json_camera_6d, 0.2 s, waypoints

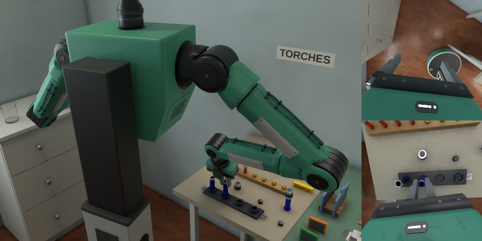R 174 240 1313, 22 73 65, 82 23 -53, 19. L -366 -76 1705, 4 90 44, 89 17 -42, 110. Base. Camera 1661, -4 -90 -44
{"right": {"position": [0.174, 0.240, 1.313], "rotation": [0.529, -0.649, 0.546, 0.820, 0.226, -0.526], "gripper": 0.019}, "left": {"position": [-0.366, -0.076, 1.705], "rotation": [0.454, -0.405, 0.794, 0.890, 0.170, -0.423], "gripper": 0.110}, "base": [0.000, 0.000, 0.000]}

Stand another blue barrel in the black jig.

{"right": {"position": [0.174, 0.249, 1.318], "rotation": [0.540, -0.646, 0.540, 0.812, 0.232, -0.535], "gripper": 0.013}, "left": {"position": [-0.366, -0.077, 1.705], "rotation": [0.454, -0.406, 0.793, 0.890, 0.170, -0.422], "gripper": 0.110}, "base": [0.000, 0.000, 0.000]}
